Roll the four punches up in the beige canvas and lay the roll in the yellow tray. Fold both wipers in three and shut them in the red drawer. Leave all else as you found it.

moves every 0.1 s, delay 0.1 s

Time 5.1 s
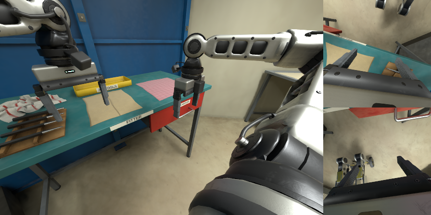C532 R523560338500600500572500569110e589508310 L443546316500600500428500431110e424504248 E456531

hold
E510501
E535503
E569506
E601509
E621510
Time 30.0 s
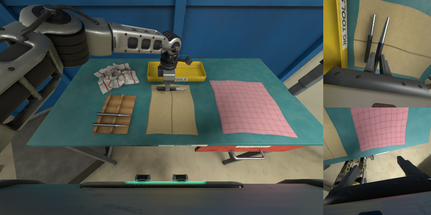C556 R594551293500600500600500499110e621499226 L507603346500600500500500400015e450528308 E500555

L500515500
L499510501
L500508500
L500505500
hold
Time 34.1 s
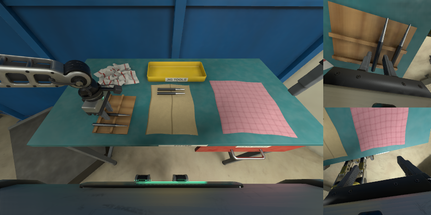C556 R594551293500600500600500499110e622499226 L440607312500600500496500400033e383523278 E500555

hold
hold
hold
L500500500500500500467
hold
hold
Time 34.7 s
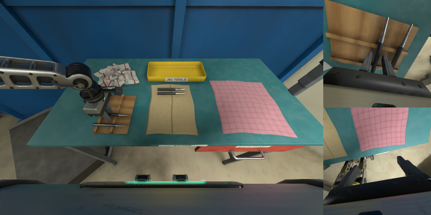C556 R594551293500600500600500499110e622499226 L440608312500600500496500400014e384523279 E500555

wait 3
L500495500
L500489500
L501482501
L503478501
L509477504
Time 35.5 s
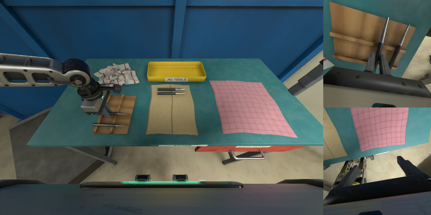C556 R594551293500600500600500499110e622499226 L440604312500600500496500400013e383522278 E500555

L516478507
L525484511
L532492514e525490526
L536498515
L538499517500499500500
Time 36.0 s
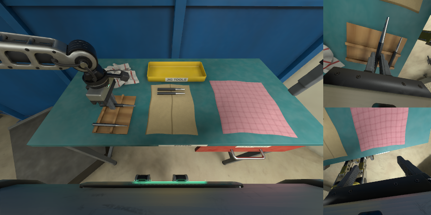C556 R594551293500600500600500499110e622499226 L451595316500600500496500400013e390517285 E500555

L540500517
L541501518501499500500
L542501518501499499500
L543501518
L542501518500499500500
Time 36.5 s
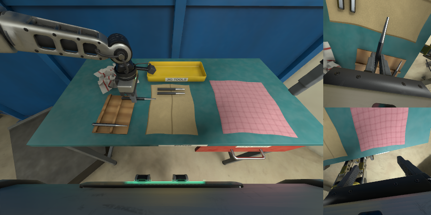C556 R594551293500600500600500499110e622499226 L472595325500600500497500400013e409517299 E500555

L542501518500499500500
L541500518e541502512
L539500517501499499500e539502509
L536502516e537507507
L534506514
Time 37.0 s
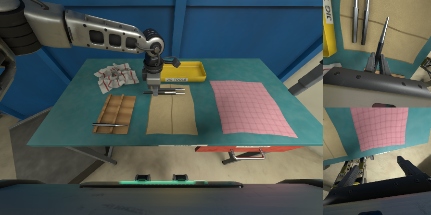C556 R594551293500600500600500499110e622499226 L492596334500600499499499400013e431519306 E500555

L528513512
L520519509
L511522506
L505521503
L501518501
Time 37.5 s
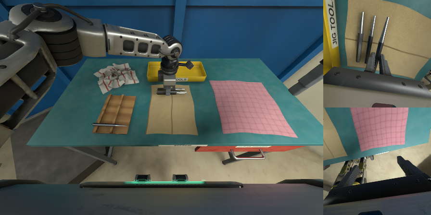C556 R594551293500600500600500499110e622499226 L507603340500600500499500400013e446527308 E500555

L500514500
L500511500
L500508500
L500504500
L500501500
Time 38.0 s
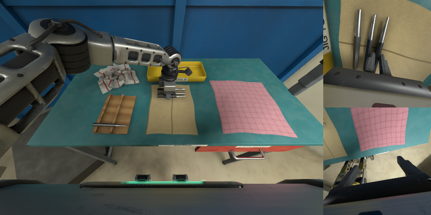C556 R594551293500600500600500499110e622499226 L508611340500600500499500400013e448532308 E500555

hold
hold
L500500500500500500510
L500500500500500500505
hold
hold
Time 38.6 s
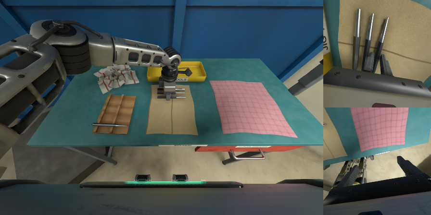C556 R594551293500600500600500499110e622499226 L508611340500600500499500400018e448532308 E500555

L500497500
L500491500
L500487500
L500486499
L499484499
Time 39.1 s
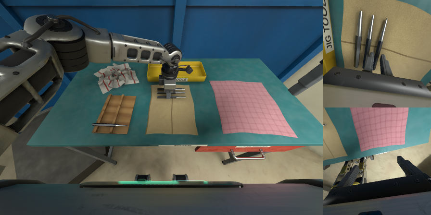C556 R594551293500600500600500499110e622499226 L508607340500600500499500400018e447530308 E500555

L497481499
L492479495
L484480491
L476485486
L470491482
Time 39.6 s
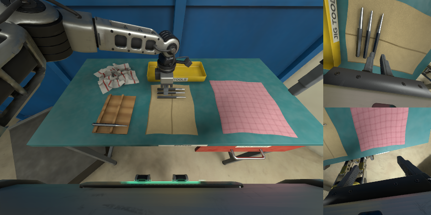C556 R594551293500600500600500499110e622499226 L503597337500600500499500400018e441523308 E500555

L466496479499500500505
L464499477499501501500
L462499476500501501506e463490489
L460499475500501500500e459490485
L459499475499501500503e458491482
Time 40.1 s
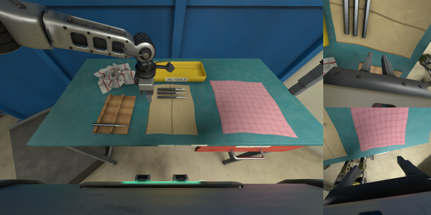C556 R594551293500600500600500499110e622499226 L484595326500600501498501400026e421518304 E500555

L458499474
L459499474500501501504
L459499475500501500500
L460500475499501500500
L461500476
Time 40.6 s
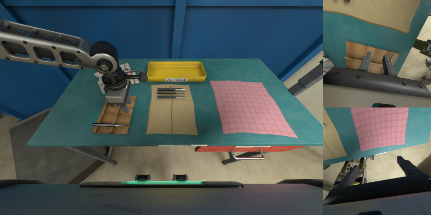C556 R594551293500600500600500499110e622500226 L462595312501600501497501400033e399515292 E500555

L463500477
L464502478500501501500
L469507480
L475515484
L484521490
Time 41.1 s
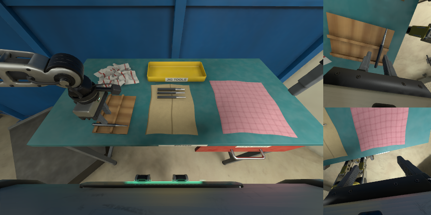C556 R594551293500600500600500499110e622500226 L443597301500600501495501400033e381519275 E500555

L492524495e496516496
L497522499e500513502
L499517500
L500510500
L500505499
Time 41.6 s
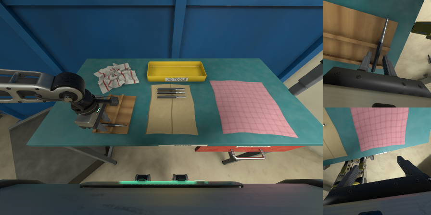C556 R594551293500600500600500499110e622499226 L440607299500600500495500400033e379525272 E500555

hold
L500500500
hold
hold
hold
L500500501
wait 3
L500500500500500500467
hold
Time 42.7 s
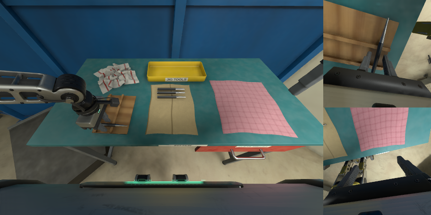C556 R594551293500600500600500499110e622499226 L440608299500600500495500400033e379525272 E500555

hold
hold
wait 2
L500494500
L500488500
L501482500
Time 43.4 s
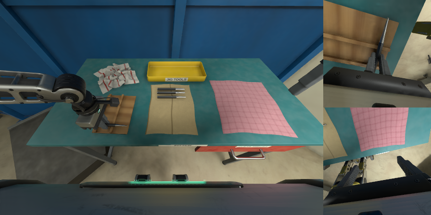C556 R594551293500600500600500499110e622499226 L440607299500600500495500400012e379525272 E500555

L503478502
L509477505
L517478509
L526485513
L532492517500499500500e526489533
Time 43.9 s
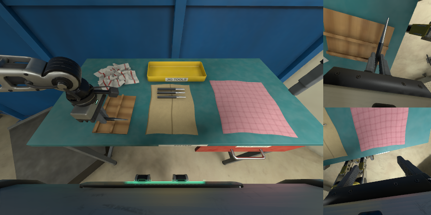C556 R594551293500600500600500499110e622499226 L444597301500600500495500400012e380521274 E500555

L536498519e530491535
L538500520e533496534
L540501521500499499500e536498532
L541501522
L542501523
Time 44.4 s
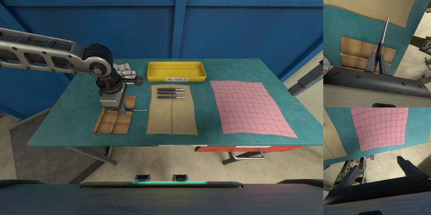C556 R594551293500600500600500499110e622499226 L461595310500600500496500400012e397518291 E500555

L542501522501499500500
L542500522
L542501521500499500500
L541501522
L539501521500499499500
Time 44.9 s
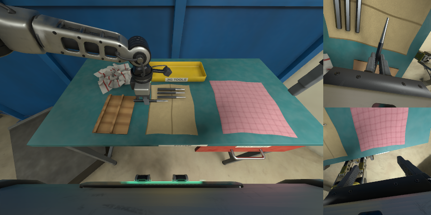C556 R594551293500600500600500499110e622499226 L483596321500600500498500400012e419520304 E500555

L536502520
L533505518
L528512515501500500500
L521518512
L512522507
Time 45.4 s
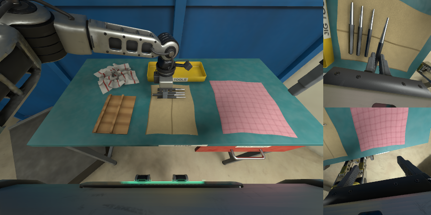C556 R594551293500600500600500499110e622499226 L504599332500600499500499400012e439525308 E500555

L505522503
L501519501
L500514501
L499511500
L499508500
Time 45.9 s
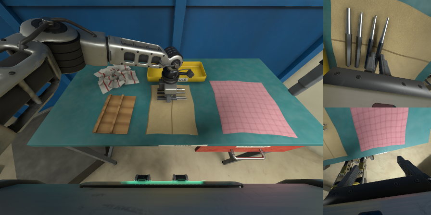C556 R594551293500600500600500499110e622499226 L508608334500600500500500400012e445532308 E500555

L500504500
hold
L500500500
hold
L500500500500500500510
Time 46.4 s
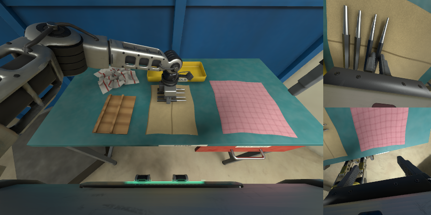C556 R594551293500600500600500499110e622500226 L508611334500600500500500400012e445533308 E500555

L500500500500500500506
L500499500
L500493500
L500487500e499488501
L500485500e498488500
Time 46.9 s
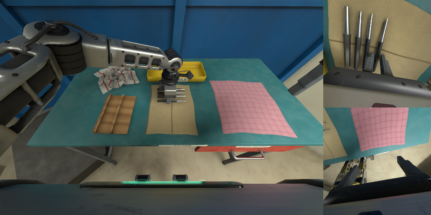C556 R594551293500600500600500499110e622500226 L508609334500600500499500400018e445532308 E500555

L500487500500499500500
L499487501500496500500
L498487501500493500503
L498487503500489500500
L497488506500486500500
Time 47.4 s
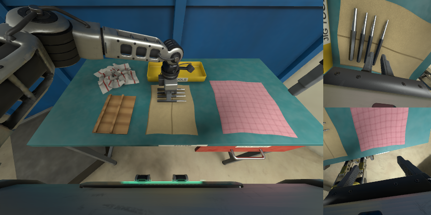C556 R594551293500600500600500499110e622499226 L507602335500600500507500400021e443527308 E500555

L494490509500484500500
L492493511500483500500
L492496513500483500500
L492499513500483500504
L491500513500483500500
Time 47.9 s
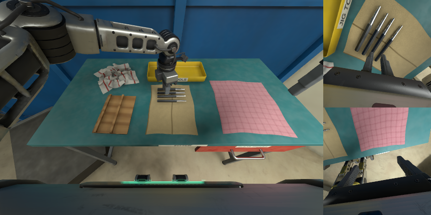C556 R594551293500600500600500499110e622500226 L504598340500600500536500407022e442525308 E500555

L491500514500483500500
L491500514500483500500
L491501514500482500503
L491500514500482500500
L491500514500483500500
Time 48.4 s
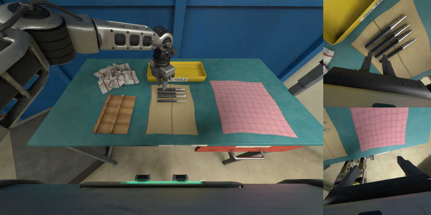C556 R594551293500600500600500499110e622500226 L499598348500600500564500424028e441526308 E500555

L491500513500483500500
L491500513500482500503
L491500514500482500500
L492501514500483501500
L492502513500483501500
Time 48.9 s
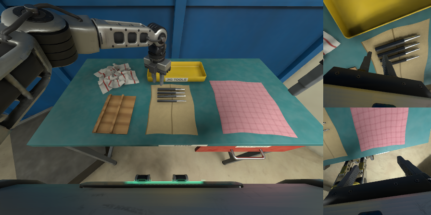C556 R594551293500600500600500499110e622500226 L494598355500600500586499448031e442527308 E500555

L492503513500483500504
L492506512500483500500
L494509510501484500500
L496511507501485500500
L497512505500485500500
